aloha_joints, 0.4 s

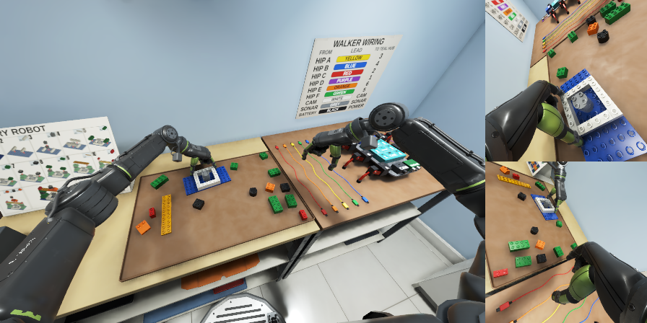R joints 57 68 -42 100 95 -74 -22, 476 -315 165, 0 1 -100, 67 75 0, 51, tips 15 2 124, 15 92 126, 6 44 74, -10 40 66, -22 39 59. L joints 71 19 -68 46 96 -66 -55, 620 99 29, -1 1 -100, -30 95 1, 66, tips 16 10 124, 16 -96 127, 6 -45 62, -10 -43 56, -22 -42 51. Torso joints 393. Base. Camera 101 -12 548, 73 -9 -68, -12 -99 0
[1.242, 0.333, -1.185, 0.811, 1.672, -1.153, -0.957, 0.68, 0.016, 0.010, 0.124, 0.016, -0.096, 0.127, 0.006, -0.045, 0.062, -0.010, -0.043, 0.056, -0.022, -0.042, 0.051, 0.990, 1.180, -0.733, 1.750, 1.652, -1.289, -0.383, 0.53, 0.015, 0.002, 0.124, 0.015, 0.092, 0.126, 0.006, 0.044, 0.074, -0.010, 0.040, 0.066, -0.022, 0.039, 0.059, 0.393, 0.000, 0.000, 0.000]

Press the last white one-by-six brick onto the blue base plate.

[1.234, 0.352, -1.186, 0.850, 1.662, -1.148, -0.936, 0.53, 0.016, -0.025, 0.127, 0.017, -0.065, 0.127, 0.006, -0.045, 0.062, -0.010, -0.043, 0.056, -0.022, -0.042, 0.051, 0.991, 1.180, -0.733, 1.751, 1.652, -1.291, -0.381, 0.53, 0.015, 0.002, 0.124, 0.015, 0.092, 0.126, 0.006, 0.044, 0.074, -0.010, 0.040, 0.066, -0.021, 0.039, 0.059, 0.393, 0.000, 0.000, 0.000]
